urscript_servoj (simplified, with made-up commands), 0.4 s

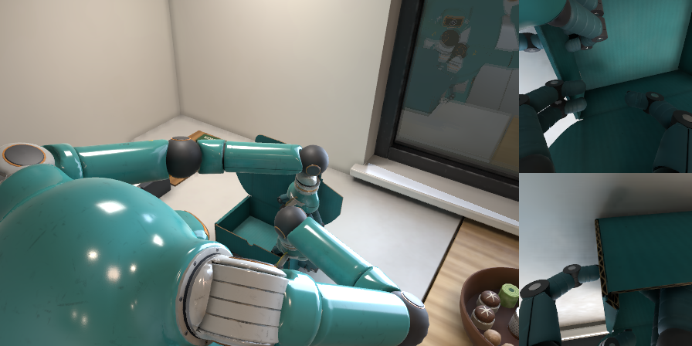R joints 53 44 -58 113 38 -82 -15, 460 -111 18, 39 9 -92, 2 99 10, 11, tips 0 -13 126, 12 15 130, -12 14 130. L joints 89 3 -63 50 61 -96 -43, 521 -70 86, 9 18 -98, 24 95 20, 43, tips 0 31 130, 12 -29 131, -12 -30 130. Torso joints 475. Base. Camera -271 -451 847, 70 44 -56, 53 -85 1
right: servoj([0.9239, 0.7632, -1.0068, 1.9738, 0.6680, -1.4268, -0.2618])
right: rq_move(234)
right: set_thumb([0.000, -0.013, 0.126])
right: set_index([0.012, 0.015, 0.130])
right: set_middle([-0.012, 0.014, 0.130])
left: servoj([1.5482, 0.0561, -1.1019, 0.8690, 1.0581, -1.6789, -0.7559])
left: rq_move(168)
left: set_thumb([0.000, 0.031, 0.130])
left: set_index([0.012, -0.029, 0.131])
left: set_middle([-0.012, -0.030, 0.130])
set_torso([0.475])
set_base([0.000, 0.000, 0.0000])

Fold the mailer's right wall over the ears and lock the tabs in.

right: servoj([0.9206, 0.7635, -1.0046, 1.9682, 0.6733, -1.4159, -0.2665])
right: rq_move(255)
right: set_thumb([0.000, -0.005, 0.123])
right: set_index([0.012, 0.004, 0.124])
right: set_middle([-0.012, 0.003, 0.124])
left: servoj([1.5297, 0.0542, -1.1114, 0.8663, 1.0468, -1.6600, -0.7654])
left: set_index([0.012, -0.030, 0.131])
